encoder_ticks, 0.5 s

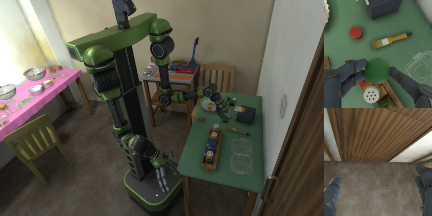R joints 20 0 129 37 -112 51, 525 -299 241, 69 -13 -72, 27 -87 41, 126, tips 0 -75 146, 12 74 147, -12 74 147. L joints 11 -7 125 6 -75 145, 477 329 155, 9 30 -95, 95 -31 -1, 36, tips 0 27 145, 12 -26 147, -12 -26 146. Torso joints 657. Base. Camera 918 -687 1091, -57 56 -61, 76 64 -11
2275,2051,3516,2467,770,2632,126,0,-75,146,12,74,147,-12,74,147,2179,1970,3466,2118,1194,3694,36,0,27,145,12,-26,147,-12,-26,146,657,0,0,2048

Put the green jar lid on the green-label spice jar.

2275,2051,3516,2467,769,2632,126,0,-75,146,12,74,147,-12,74,147,1908,1955,3496,1971,1177,3889,22,0,17,142,12,-17,145,-12,-19,145,657,0,0,2048
